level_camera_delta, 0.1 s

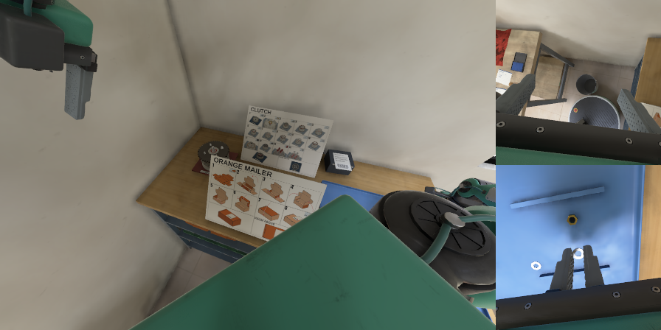R 749 667 286, 1 100 0, 32 0 95, 14. L -252 95 154, -56 80 -21, 25 40 88, 110. Base. Head -30 49. Camera 713, 0 75 66, 100 0 0

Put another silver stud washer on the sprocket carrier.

R484445505500501500495 L499500499500500500500 B500500500 E501500
